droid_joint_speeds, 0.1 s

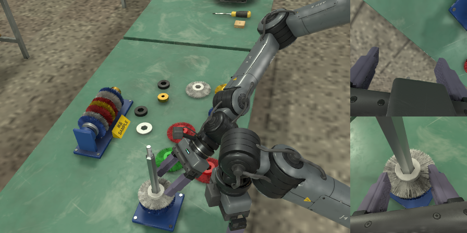R joints 41 47 -69 95 -7 -39 -105, 628 -212 110, 78 14 -60, 18 -98 0, 62. L joints 31 -12 -31 85 8 -111 25, 537 -21 189, 12 0 -99, 0 -100 0, 94. Torso joints 488. Base. Camera 686 345 850, -13 -73 -67, -97 23 -6

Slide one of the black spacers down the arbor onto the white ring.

[-0.18, 0.46, 0.03, 0.32, 0.14, 0.05, 0.09, 0.29, 0.01, 0.00, 0.01, 0.00, 0.00, 0.00, -0.01, 0.00, 0.000, 0.000, 0.000, 0.00]
